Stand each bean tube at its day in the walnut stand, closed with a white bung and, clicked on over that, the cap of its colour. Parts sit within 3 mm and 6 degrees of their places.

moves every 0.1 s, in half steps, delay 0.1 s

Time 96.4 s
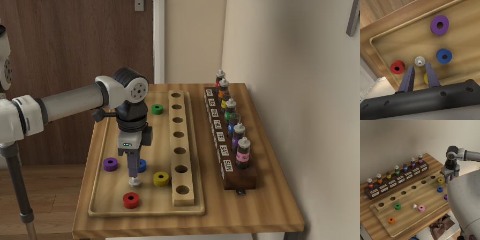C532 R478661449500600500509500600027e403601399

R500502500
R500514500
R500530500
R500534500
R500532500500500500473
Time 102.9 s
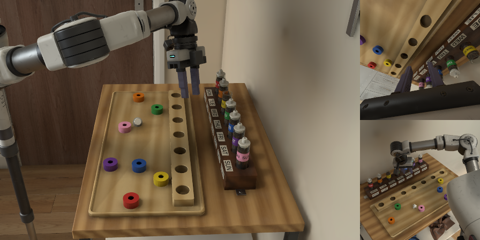C532 R511637505513594467569516571037e455577448

R442522521485532488500
R442522521485532488500
R441524523486532490503e509486539
R441526520488532489500
R444528520488532489500
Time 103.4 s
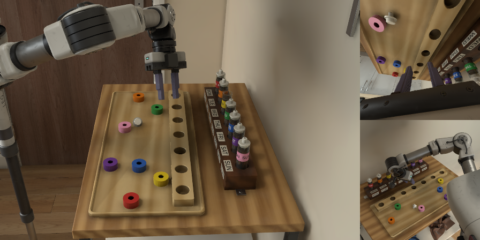C532 R496643511510587451588516546037e457574456

R444528520486534490500
R444532520486534490500
R446534519485532488500
R447536518485532488500
R452538518488532489500
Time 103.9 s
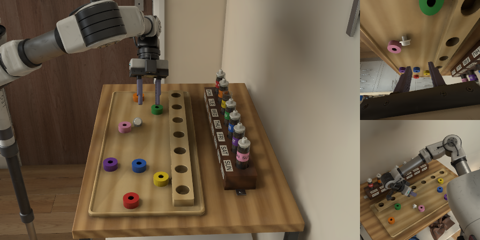C532 R481652516502579438598510516040e462575468

R459538515488532489500
R472532509485532488500
R483526504486530490500
R493514500493518493500
R497504499
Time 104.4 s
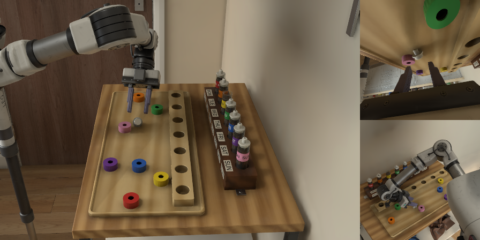C532 R473660519491571430599501488040e466580478

hold
hold
hold
hold
R502518499500498500500
R502536499500496500500
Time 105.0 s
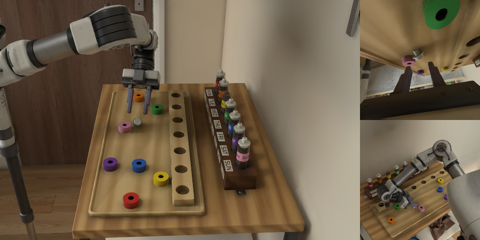C532 R473660519491571430599500487040e466580479

R500544500
R500540500
R500524500
hold
hold
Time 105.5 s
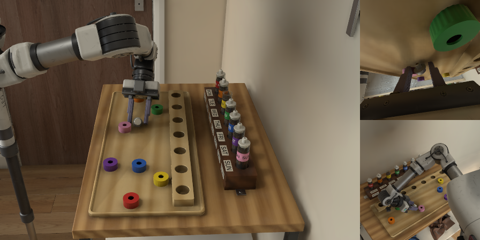C532 R473669519492571430599500489040e468586480

R500500500500500500478
hold
hold
hold
hold
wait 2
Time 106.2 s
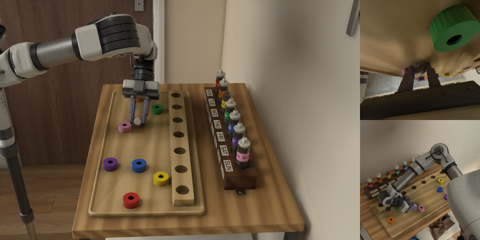C532 R473669519492571430599500489027e468586480

hold
R501492502516498502500
R499484503530496502500
R498478501538498499500
R499478503538498499500
R502480506537498502500e480500420
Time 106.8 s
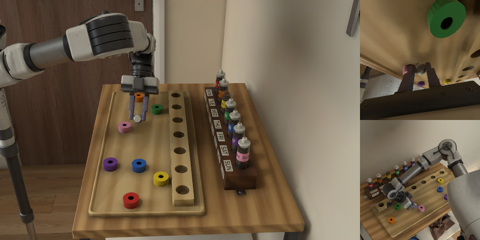C532 R473666519494584446600501491027e466582470

R502484506537498502500e484526415
R502488506537498502500e481530417
R501490509538498499500e476524425
R501492512538496499500
R501494512536496500500
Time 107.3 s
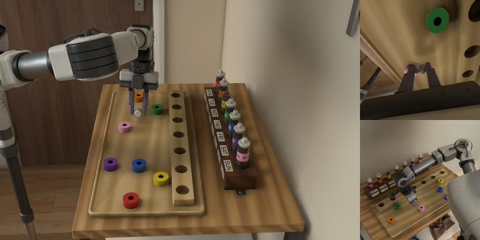C532 R473662521495597477600504494027e460586450

R502498511537498502500
R502498511537498502500
R501500512538498499500
R502500513538498499500
R502500513538498499500
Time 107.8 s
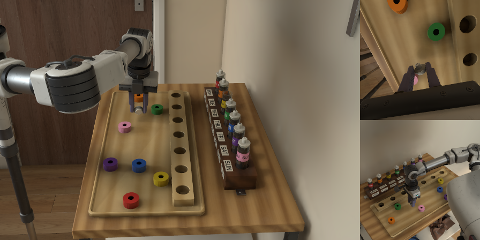C532 R474661524496599511600505498027e452595433

R503502512537496502500
R502504511537496502500
R501504512538498499500
R501504512538498499500
R501506509537498502500
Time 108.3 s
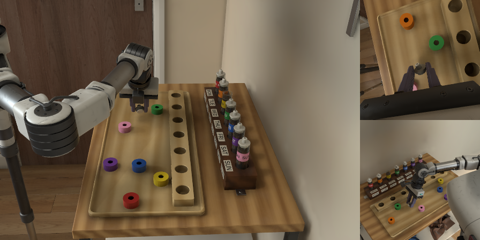C532 R474662527495590543600504502027e443611420

R502508506537496502500
R502510506538496499500
R502512506538498499500
R499514506536498500500
R499516503536498500500
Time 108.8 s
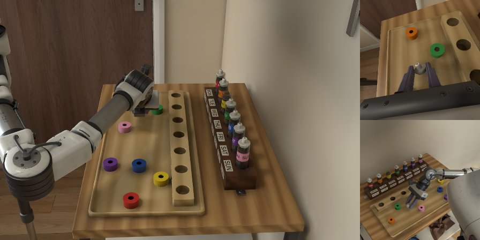C532 R475665528494570571600502506027e430633413

R501516502534498501500
R500516500522498500500
R500516500
R498510501500500500500
hold
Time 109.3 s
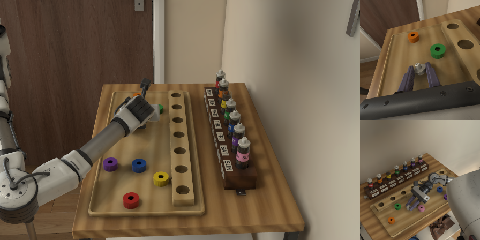C532 R475669529493555583600501508027e420650413

R500500500
hold
R500500500500500500519
hold
hold
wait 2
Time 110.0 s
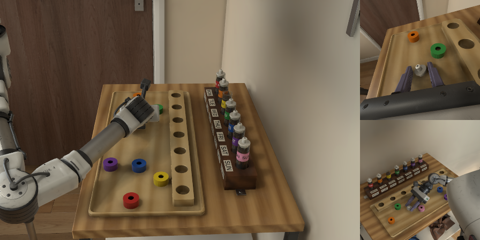C532 R475669529493555583600501508043e420650413

hold
R500498500497498499500
R501492497488492496500
R501484497476488489500
R501480497470484487500
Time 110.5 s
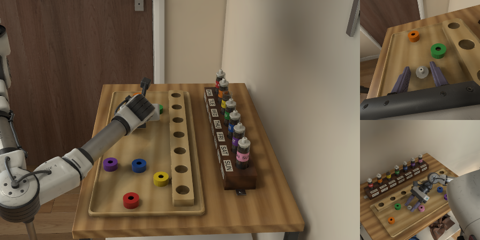C532 R475668529492558581599500510046e422648413

R501480497468482488500
R502484499468484488500
R502486499468484488495
R501486497468484488500
R502488496468484488490
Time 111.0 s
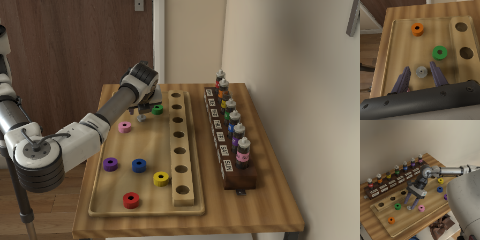C532 R475663528489580559596494526046e437628416

R502492496469482489500
R501494497469482489485
R501494497468482488500
R501496497468484488496
R503498498468484488500
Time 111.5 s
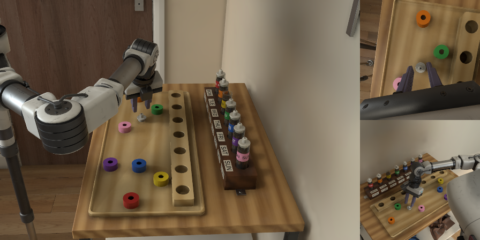C532 R475661527490593535591494541031e448611424

R503498498468484488500
R501500497468482488500
R501500497471484488500
R501500497481490493500
hold
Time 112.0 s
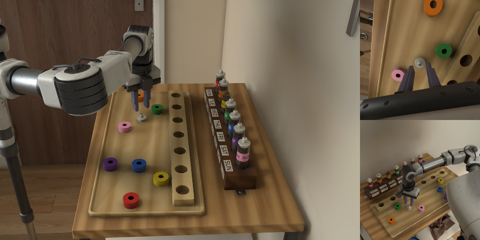C532 R476661527499600503582499557027e456597437

hold
hold
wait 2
R498500501
R499500503
hold
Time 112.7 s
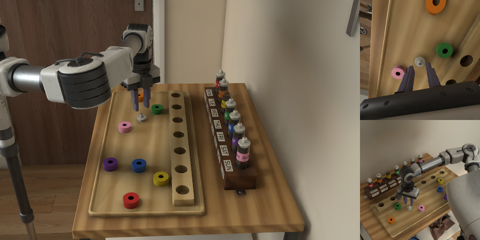C532 R475661527499600500582500558027e457596439

hold
hold
R499514498
R501530497
R502536499
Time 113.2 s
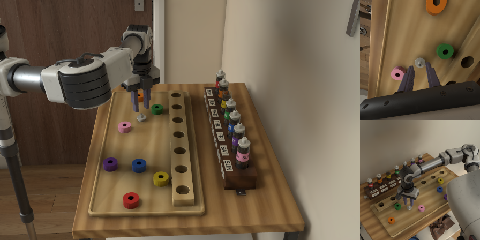C532 R475663527499600500582501558027e457596439

R500532500500500500473
R498520501
R500508500
hold
hold
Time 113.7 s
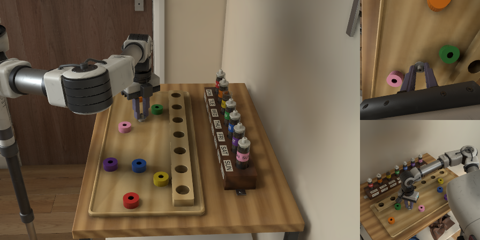C532 R476668527499600500582500558013e458599439

R500500500
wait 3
R519480499500492500500
R543460500500484500500
R569448500500474500500
R587448500500466500500
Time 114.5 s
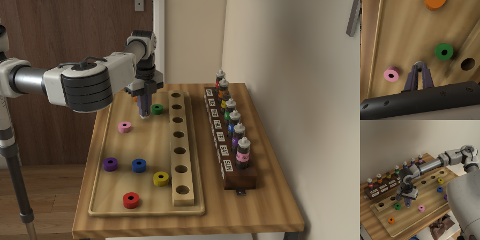C532 R480664527499600500578500562011e458598439

R598448500499462498500
R601450500499462498500
R602454502499462498500
R604456501501462497500
R605458500501460497500
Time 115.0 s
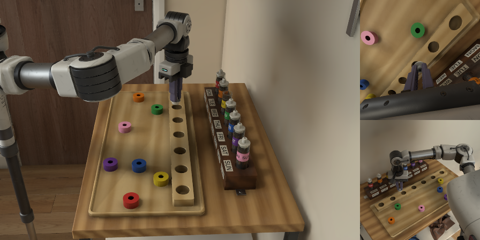C532 R504651526499600500554501584011e462595447

R604458498499460498500
R605460500499460498500
R604464501499462498500
R587474500499468498500
R565482500499476498500
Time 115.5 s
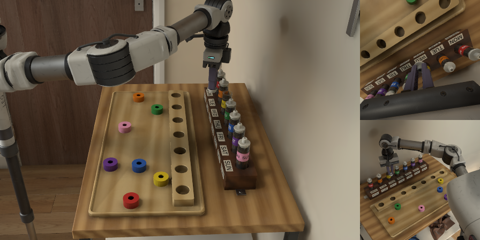C532 R532640526499600501521500598011e468594464

R536492500501486497500
R513498498
hold
hold
R499516503
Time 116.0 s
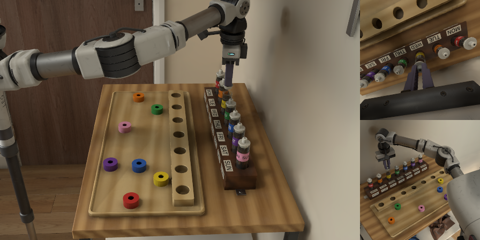C532 R540638526500600501509499600011e469594471

R499530503
R498534501
R500528500
R500526500
R500530500
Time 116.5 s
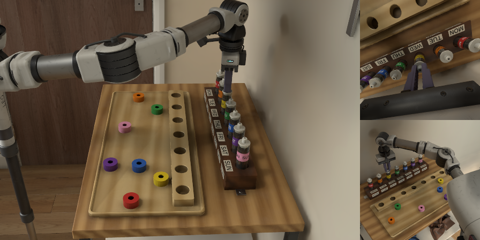C532 R540643526500600501510499600011e470597470

R500528500
hold
hold
R502516499
R500508500499500503516
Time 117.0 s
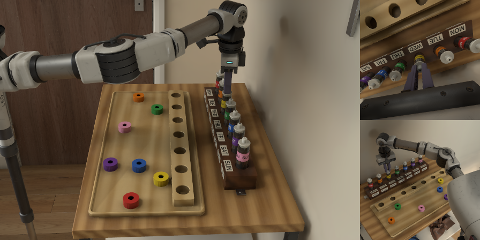C532 R540644526501600501510499600011e470597470

R500506500
hold
hold
hold
hold
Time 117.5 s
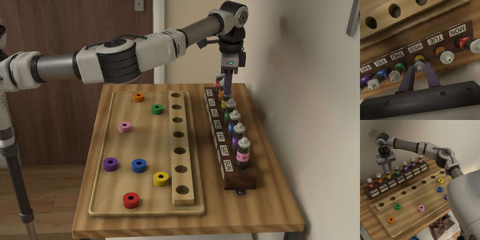C532 R540644526500600501510499600026e470597470

R500498500
R500476500
R493456497500500500506
R458466492
R421492485500500500511
R403512480
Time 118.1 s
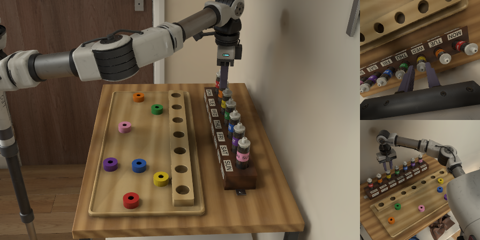C532 R537638526500600500509500600027e469594468

R397520479500500500516
R397522482
R397524482499500503505
R399526481
R399528481501500502503
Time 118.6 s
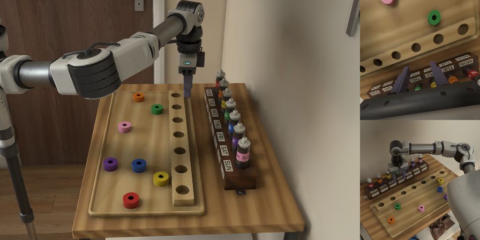C532 R508643520501600500509500600048e461594446

R399528481501500502500
R399528481
R401532481e471520452
R402534483e472518458
R404540482
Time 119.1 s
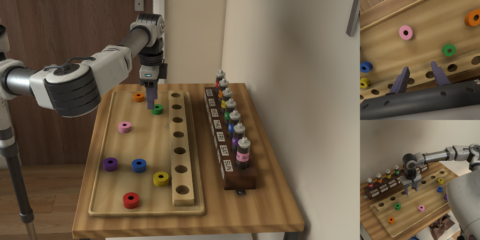C532 R482651516501600500509500600051e452596432

R410542483
R430542489
R454538492
R479524497
hold
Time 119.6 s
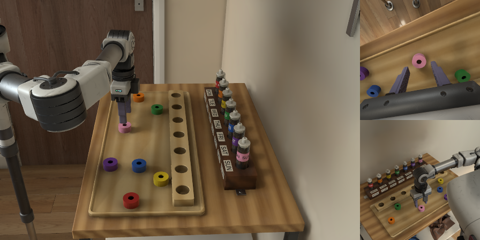C532 R464662513500600500509500600051e447600424

R500500500
hold
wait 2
R500518500
R500534500
R500540500
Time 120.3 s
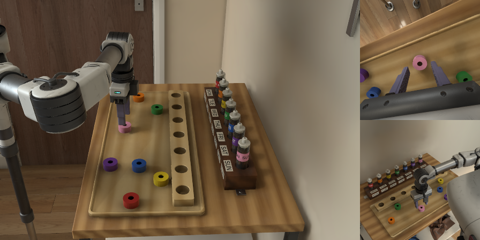C532 R464663513500600500510500600051e447601424

R500534500500500500460
R500522500500500500460
R500510500500500500460
hold
R500500500500500500460
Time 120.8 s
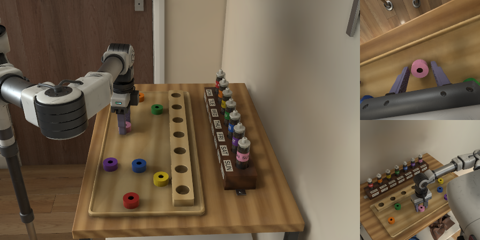C532 R464670513500600500510500600046e447605424

R500500500500500500490
R500500500500500500490
R500500500500500500490
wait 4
R517482489
R538466477
R559456463
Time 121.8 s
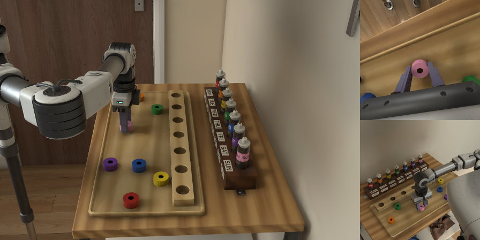C532 R466668511500600500510500600037e447604424

R574456453
R583458448
R584460446
R584462446
R584462446
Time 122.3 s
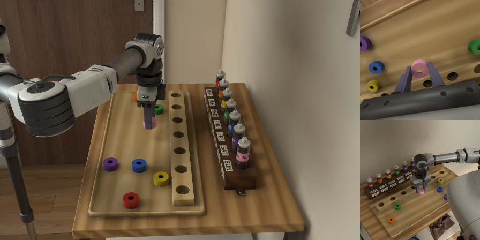C532 R484658500499600500509500600037e442600420

R584464446
R584466446
R586468445
R587468447
R587468447
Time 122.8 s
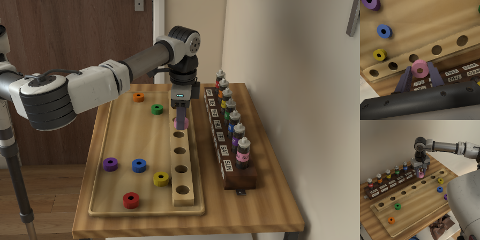C532 R509648484499600500509500600037e443598421

R586470445
R588472444
R589474446
R589476446
R586480445
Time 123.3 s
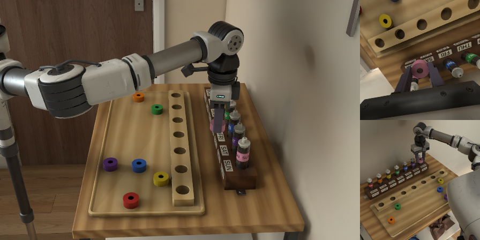C532 R531640469499600501509499600037e450595429

R573490454
R553498467
R529502483
hold
hold
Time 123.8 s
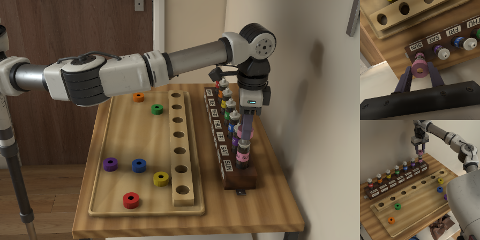C532 R545638460500600501509499600037e458595441

hold
R501518502
R501532502
R500538500
R500532500
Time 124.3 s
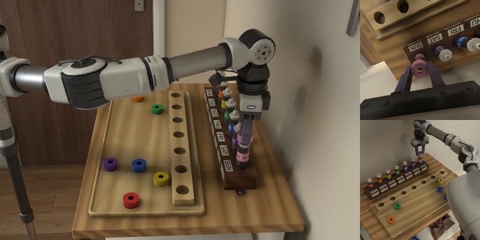C532 R545642460500600500509500600037e458597440

R498528501
R498528501
R500530500
R500536500
R502536499
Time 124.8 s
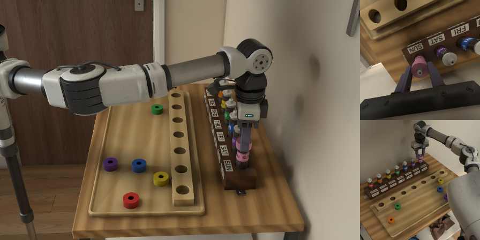C532 R545647460501600500509500600037e458600439

R502534499501500502500
R500530500
hold
R500524500
R500508500
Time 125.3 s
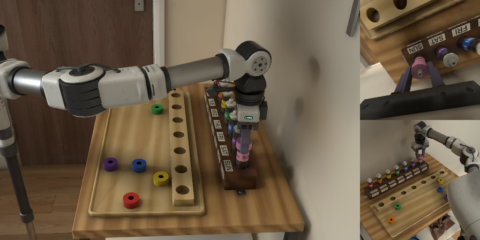C532 R545648460502600500509500600037e457600438

R500492500
R500488500
hold
hold
hold
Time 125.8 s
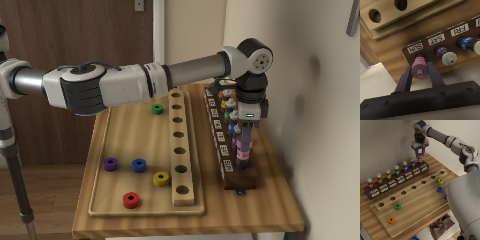C532 R545646460501600500509500600037e458599439

R500506500
R500512500500500500514
R500510500
R500504500
hold
R500496500
